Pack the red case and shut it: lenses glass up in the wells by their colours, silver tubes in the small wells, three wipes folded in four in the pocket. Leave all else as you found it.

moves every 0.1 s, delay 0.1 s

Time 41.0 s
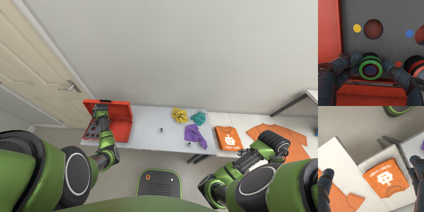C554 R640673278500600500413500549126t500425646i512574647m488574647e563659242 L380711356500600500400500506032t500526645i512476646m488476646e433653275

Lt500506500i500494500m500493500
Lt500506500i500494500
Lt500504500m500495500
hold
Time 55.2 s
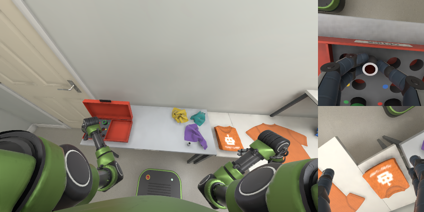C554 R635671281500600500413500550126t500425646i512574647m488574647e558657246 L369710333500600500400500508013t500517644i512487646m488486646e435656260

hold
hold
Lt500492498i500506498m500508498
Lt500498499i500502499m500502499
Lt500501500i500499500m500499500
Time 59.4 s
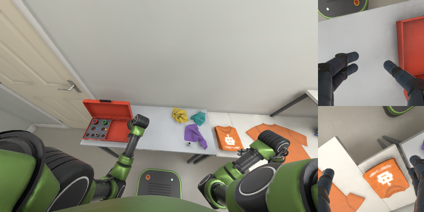C554 R635671281500600500413500550126t500425646i512574647m488574647e558657246 L455694332499600501407499536043t500531646i512471647m488470647e440657247

L555500491500510499500
L555499491500510499500
L555499491499509499500
L554499491499509498500
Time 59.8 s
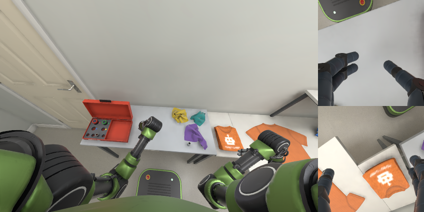C554 R635671281500600500413500550126t500425646i512574647m488574647e558657246 L477694329499600501413498548043t500531646i512471647m488470647e444657253

L554499491500509499500
L554499491500509499500
L554499490500509499500
L554499490499509499500
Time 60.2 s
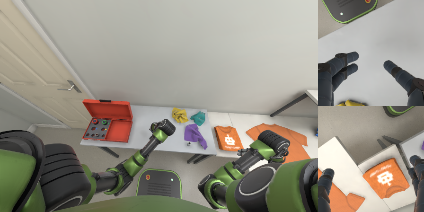C554 R642672278500600500413500549126t500425646i512574647m488574647e565657242 L503694322499600501418499557043t500531646i512471647m488470647e458657255

L554499490499510499500
L553499491500509499500
L553499491500509499500
L553499491500509499500
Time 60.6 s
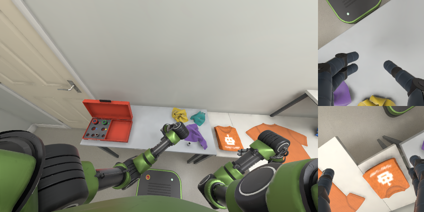C554 R642672278500600500413500549126t500425646i512574647m488574647e565657242 L521694319499600500424499566043t500531646i512471647m488470647e465655259

L554499490500509499500
L554499490500509499500
L553499490500510499500
L551502491500509499500
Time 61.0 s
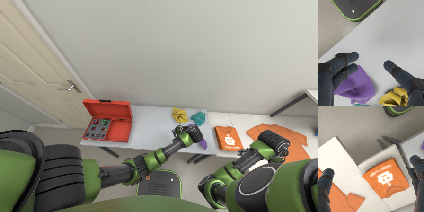C554 R642672278500600500413500549126t500425646i512574647m488574647e565657242 L543694316499600500433499575043t500531646i512471647m488470647e481650263

L545514492500508499500
L536527493500505499500
L523535494
L513536496500501499500
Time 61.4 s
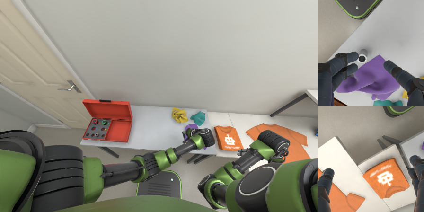C554 R641672278500600500413500549126t500425646i512574647m488574647e564657242 L558701313499600500440499580043t500531646i512471647m488470647e491645265

L506530497
L502521498
L501511498
hold
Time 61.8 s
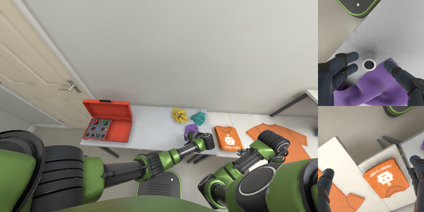C554 R641672278500600500413500549126t500425646i512574647m488574647e564657242 L561710313500600500441500581043t500531646i512471647m488470647e492644265

hold
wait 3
L498499500
hold
hold
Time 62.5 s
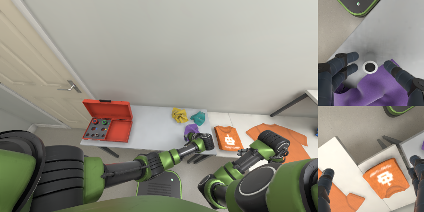C554 R641672278500600500413500549126t500425646i512574647m488574647e564657242 L561711313500600500441500580043t500531646i512471647m488470647e492644265

hold
Lt500495500i500505500m500505500
Lt500494500i500506500
Lt500494500i500506500m500505500
Lt500494500i500506500m500505500
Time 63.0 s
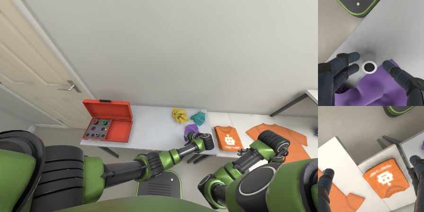C554 R641672278500600500413500549126t500425646i512574647m488574647e564657242 L561711313500600500441500580035t500526646i512475647m488474647e492644265

Lt500494500i500506500m500505500
Lt500494500i500506500m500505500
Lt500494500i500506500m500505500
Lt500494500i500506500m500505500
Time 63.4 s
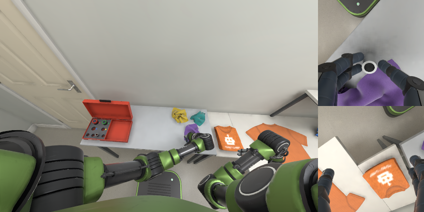C554 R641672278500600500413500549126t500425646i512574647m488574647e564657242 L561711313500600500441500580022t500519646i512482647m488479647e492644265

Lt500494500i500506500m500505500
Lt500500499i500501499m500506499
Lt500495498i500505498m500503499
Lt500489495i500509496m500507497
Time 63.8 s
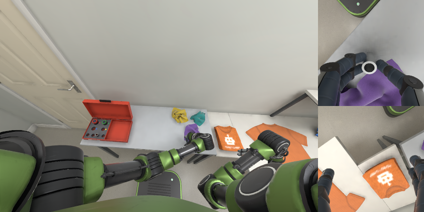C554 R641672278500600500413500549126t500425646i512574647m488574647e564657242 L561711313500600500441500580017t500518646i512484647m488483647e492644265

Lt500487495i500510497m500507497
hold
Lm500508497
Li500510496
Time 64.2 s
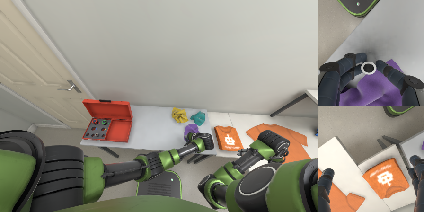C554 R641672278500600500413500549126t500425646i512574647m488574647e564657242 L561711313500600500441500580014t500515645i512485647m488483647e492644265

hold
hold
L498492499m500509497
L498483499t500488496i500510496
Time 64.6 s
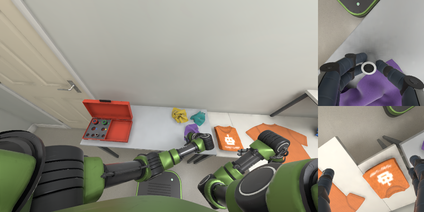C554 R641672278500600500413500549126t500425646i512574647m488574647e564657242 L561711313500600500441500580014t500515645i512485647m488483647e492645265

L497471499
L495463499t500488495
L482464501500498500500i500511496m500510496
L468470504500495501500t500486494i500512495m500511496
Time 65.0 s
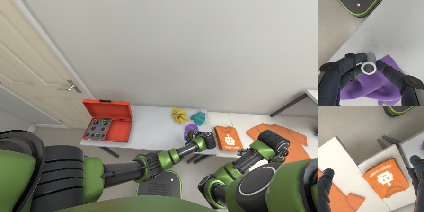C554 R641672278500600500413500549126t500425646i512574647m488574647e564657242 L560701313501600500441500580014t500515645i512485647m488483647e490646264

L455482506500493501500t500486494i500513495m500512496
L448491508500492500500
L445497508500491500500
L445498508500491500500
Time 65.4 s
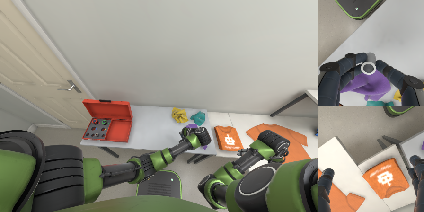C554 R641672278500600500413500549126t500425646i512574647m488574647e564657242 L547695315500600500435500576013t500515645i512485647m488483646e481650263

L445498508500491501500
L445499508500491501500
L445499508500491501500
L445499508500491500500
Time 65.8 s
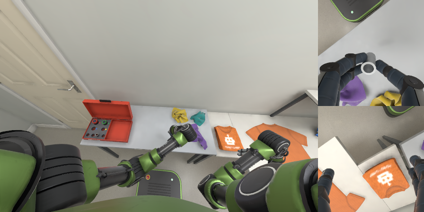C554 R642672278500600500413500549126t500425646i512574647m488574647e565657242 L525694318500600500426500567013t500515645i512485647m488483647e466655259

L445498508500491500500
L445499508500491501500
L445499508500491501500
L445499508501491501500
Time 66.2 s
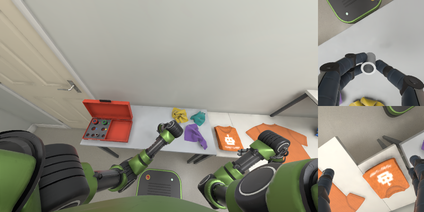C554 R642672278500600500413500549126t500425646i512574647m488574647e565657242 L506694321501600500419501558013t500515645i512485647m488483647e456657254

L445498508501491500500
L445498507501491501500
L445499507500491501500
L445499508500491501500
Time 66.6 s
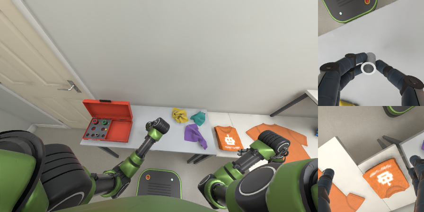C554 R642672278500600500413500549126t500425646i512574647m488574647e565657242 L486694324500600500413500549013t500515645i512485647m488483647e449658248

L445499508500491500500
L445499508500491501500
L445498507501491501500
L445499506501492501500
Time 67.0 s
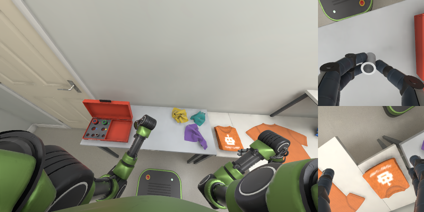C554 R635671281500600500413500550126t500425646i512574647m488574647e558657246 L462693331501600500409501540013t500515645i512485647m488483647e441657249

L445499504501493501500
L445499502500495501500
L445500500500495501500
L445500499500495500500t500487495m500513495
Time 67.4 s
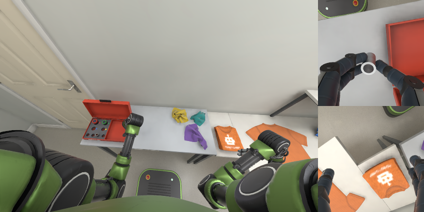C554 R635671281500600500413500550126t500425646i512574647m488574647e558657246 L440693333500600500405501531013t500515645i512485647m488483647e441657245

L445500499501495500500
L445499500501496501500
L444500500500496501500
L444500500500496501500
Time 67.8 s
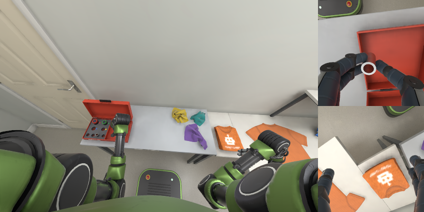C554 R635671281500600500413500550126t500425646i512574647m488574647e558657246 L420693333501600500403501526013t500515645i512486647m488483646e442657245

L444500500500495501500
L445500500500495501500
L445499500500495501500
L445499500500496501500
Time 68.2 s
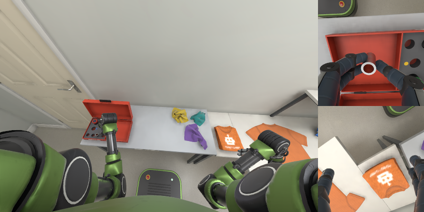C554 R635671281500600500413500550126t500425646i512574647m488574647e558657246 L401693333501600500402501520013t500515645i512486647m488483646e442657250

L444499500501496501500
L444500499501495501500
L445500499500495501500
L445500500500495501500
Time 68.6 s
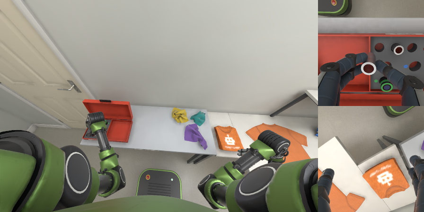C554 R635671281500600500413500550126t500425646i512574647m488574647e558657246 L381693333501600500401501514013t500515645i512486647m488483646e438657258

L445501500500496501500
L447504499500496501500
L460513499500496501500
L476523499
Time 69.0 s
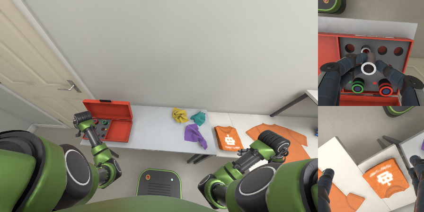C554 R635671281500600500413500550126t500425646i512574647m488574647e558657246 L361694333501600500400501509013t500515645i512486647m488483646e430655265

L490525499
L497520499
L500511499
hold
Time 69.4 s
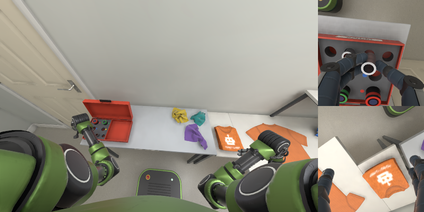C554 R635671281500600500413500550126t500425646i512574647m488574647e559657246 L357702333500600500400500507013t500515645i512486647m488483646e430655266

hold
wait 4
L501499499
hold
hold
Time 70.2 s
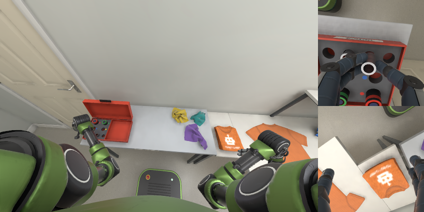C554 R635671281500600500413500550126t500425646i512574647m488574647e558657246 L357703333500600500400500507013t500515645i512486647m488483646e430655265

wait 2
L500500499
hold
L501502500
L501503500
L501504499
L500504499m500514494
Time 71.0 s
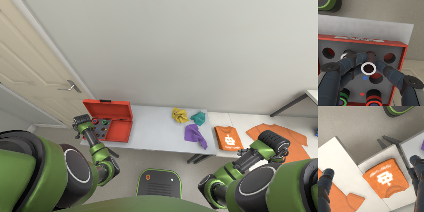C554 R635671281500600500413500550126t500425646i512574647m488574647e558657246 L358704333500600500400500507013t500515645i512486647m488483646e430655265

L500504499
L500504499
L500504499
L500504499
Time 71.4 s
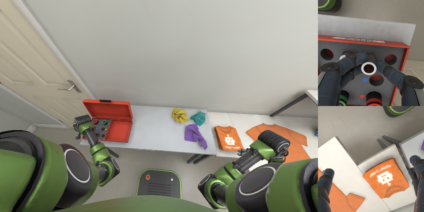C554 R635671281500600500413500550126t500425646i512574647m488574647e558657246 L358706333500600500400500507013t500515645i512486647m488483646e430655265

L500504499
L500504499
L500504499
L500504499
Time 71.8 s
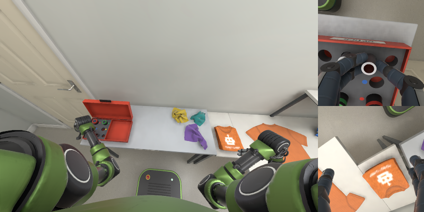C554 R635671281500600500413500550126t500425646i512574647m488574647e558657246 L358708333500600500400500507013t500515645i512486647m488483646e430655265

L500504499
L500503499
L500502499
L500502499
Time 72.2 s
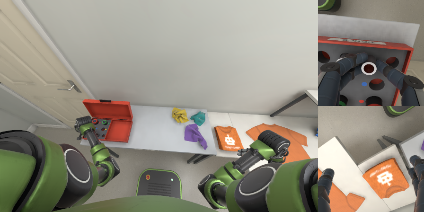C554 R635671281500600500413500550126t500425646i512574647m488574647e558657246 L358709333500600500400500507013t500515645i512486646m488484646e430655265

L500499499
hold
hold
hold
hold
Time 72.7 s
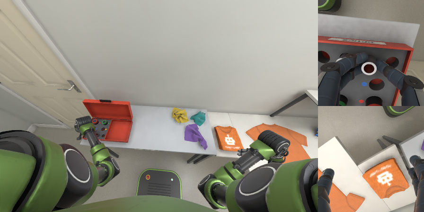C554 R635671281500600500413500550126t500425646i512574647m488574647e559657246 L358709333500600500400500507013t500515645i512486646m488484646e430655265

hold
Lt500491497i500508497m500509497
Lt500497499i500502499m500503499
Lt500501500i500499500m500499500
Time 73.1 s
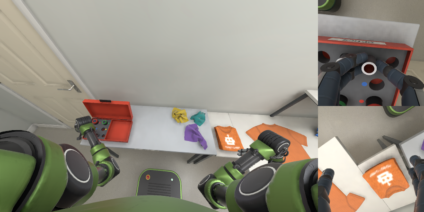C554 R635671281500600500413500550126t500425646i512574647m488574647e558657246 L358709333500600500400500507013t500516645i512486647m488483646e430655265

Lt500502500i500498500m500498500
L500500499t500503500i500497500m500497500
Lt500503500i500496500m500496500
Lm500496500
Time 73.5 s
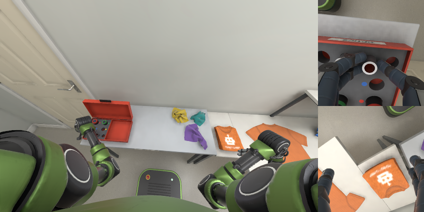C554 R635671281500600500413500550126t500425646i512574647m488574647e558657246 L358709333500600500400500507020t500519646i512483647m488481646e430655265

Lm500496500
L500500499m500496500
hold
hold
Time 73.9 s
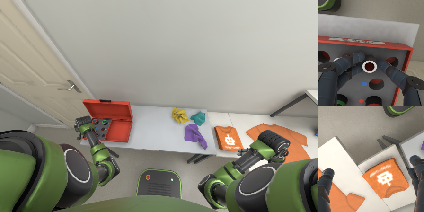C554 R635671281500600500413500550126t500425646i512574647m488574647e558657246 L357709333500600500400500507023t500520646i512481647m488479645e430655265

Lm500497501
hold
Lm500497501
Lm500497501
hold
L500498499
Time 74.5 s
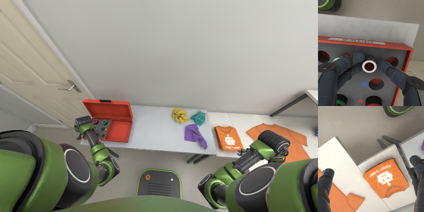C554 R635671281500600500413500550126t500425646i512574647m488574647e558657246 L357709333500600500400500507024t500520646i512481647m488478646e430655265

L500490499
L500480499
L500473499t500501500i500498500m500501500
L499474499m500503500
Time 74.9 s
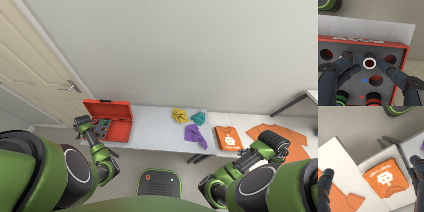C554 R635671281500600500413500550126t500425646i512574647m488574647e559657246 L358703333500600500400500507025t500521646i512480647m488476647e430655265

L499482499t500502500
Lt500501500
hold
hold
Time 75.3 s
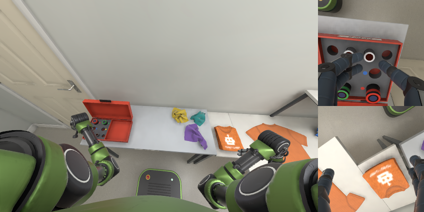C554 R635671281500600500413500550126t500425646i512574647m488574647e558657246 L357699333500600500400500507026t500522646i512479647m488479647e429655266

L502499499t500501500
L507497499500501500500t500507500i500493500m500493500
L515494498500502500500
L526490497500503500500
L535487497500504500500m500498500
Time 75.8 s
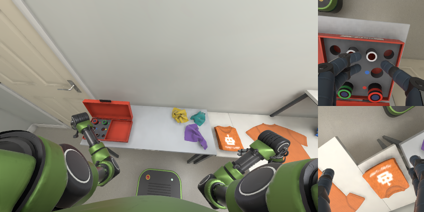C554 R635671281500600500413500550126t500425646i512574647m488574647e559657246 L360697333500600500400500509037t500528646i512473647m488473647e432656264

L543486497501505500500
L549487497500506499500
L552491497500508499500
L553494498500511499500
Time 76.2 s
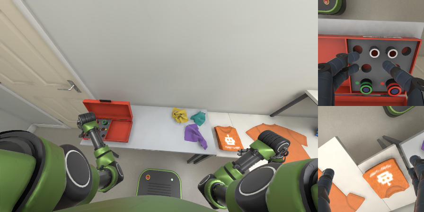C554 R635671281500600500413500550126t500425646i512574647m488574647e558657246 L376693332499600500401499515040t500529646i512472647m488472647e438657257

L554498499500513499500
L554500499500514499500
L554501500500514499500
L554501499500514499500
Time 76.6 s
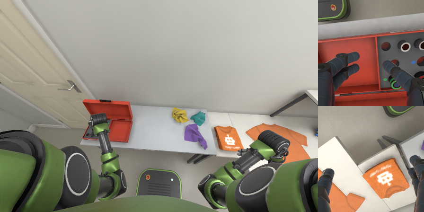C554 R635671281500600500413500550126t500425646i512574647m488574647e558657246 L396692332500600500405500530040t500529646i512472647m488472647e443657247

L554501500500514499500
L554501499500513499500
L553502500500513499500
L553502500500513499500
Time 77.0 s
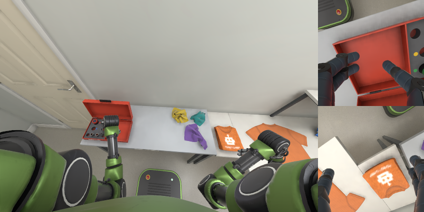C554 R635671281500600500413500550126t500425646i512574647m488574647e558657246 L413692332500600500410500544040t500529646i512472647m488472647e443657242

L554502500501514499500
L554501499500514499500
L554501499500513499500
L553501500500513499500
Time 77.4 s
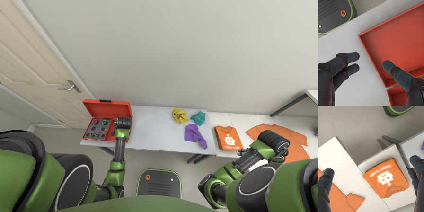C554 R635671281500600500413500550126t500425646i512574647m488574647e558657246 L435693332499600500420499561040t500529646i512472647m488472647e440656238

L554502500500513499500
L554502500500513499500
L554501500500513499500
L554501500500513499500
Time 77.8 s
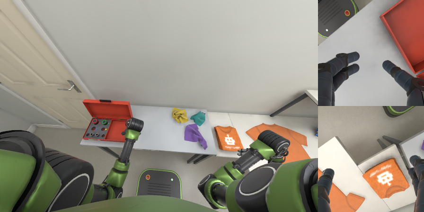C554 R635671281500600500413500550126t500425646i512574647m488574647e558657246 L454694333499600500431499573040t500529646i512472647m488472647e438657241

L554501500500513499500
L554501500500513499500
L554501500500513499500
L554501500500513499500
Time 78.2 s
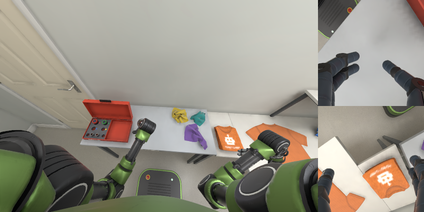C554 R635671281500600500413500550126t500425646i512574647m488574647e558657246 L474694333499600500444499583040t500529646i512472647m488472647e440657247

L554501499500513499500
L553501499500513499500
L553501499500513499500
L553501500500513499500
